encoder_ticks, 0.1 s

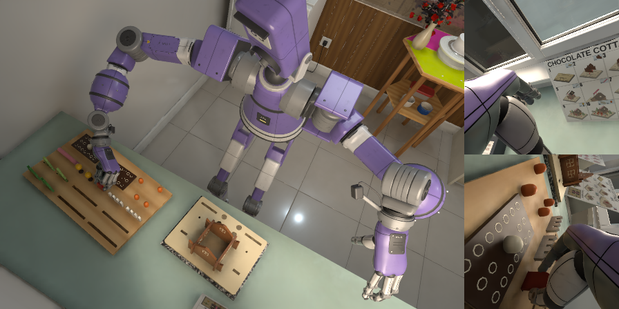R joints 60 81 -65 93 146 -24 -138, 497 -382 42, 66 -9 -74, 14 99 0, 12, tips 15 28 124, 16 67 125, 6 43 73, -10 40 65. L joints 101 69 -32 109 62 -114 50, 463 399 397, 0 0 -100, -86 -50 0, 96, tips 15 12 123, 21 -106 124, 4 -106 125, -13 -107 122. Torso joints 435. Base. Camera 802 145 1057, -55 -16 -82, -47 87 14
2730,2966,1307,3103,3708,1772,481,12,15,28,124,16,67,125,6,43,73,-10,40,65,3192,2829,1686,3292,2755,746,2615,96,15,12,123,21,-106,124,4,-106,125,-13,-107,122,435,0,0,2048

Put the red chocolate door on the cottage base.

2736,2972,1307,3110,3700,1771,494,0,16,41,121,17,56,122,6,43,70,-10,40,62,3192,2829,1686,3292,2755,746,2615,96,15,12,123,21,-106,124,4,-106,125,-13,-107,122,435,0,0,2048
